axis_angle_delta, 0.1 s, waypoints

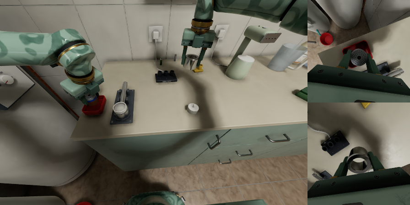R 624 -204 130, 0 0 -100, -32 -95 0, 57. L 498 227 60, 19 29 -94, 83 -56 0, 43. Base. Head -4 49. Camera 194 -5 358, 66 -5 -75, -7 -100 0

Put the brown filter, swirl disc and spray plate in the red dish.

right position: 0.0 -0.1 0.0; gripper: 4.8
left position: 0.0 -0.1 -1.9; rotation: 0.34 -0.94 -0.07 0.3; gripper: 3.7
base: 0.0 0.0 0.0
head: 0.4 -0.5
